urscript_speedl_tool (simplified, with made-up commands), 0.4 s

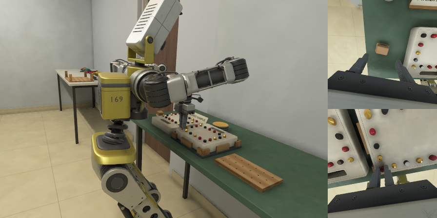R 113 362 1020, -1 100 0, 52 0 -85, 11. L -4 320 1404, 0 100 0, 35 0 -94, 76. Base. Camera 429, 1 27 96, 100 -5 0

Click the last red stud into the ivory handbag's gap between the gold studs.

right: speedl(in_tool([-0.001, 0.001, 0.011, 0.00, 0.00, 0.00]), a=5)
right: rq_move(255)
left: speedl(in_tool([0.000, 0.000, 0.000, 0.00, 0.00, 0.00]), a=5)
left: rq_move(79)
set_base([0.000, 0.000, 0.000])
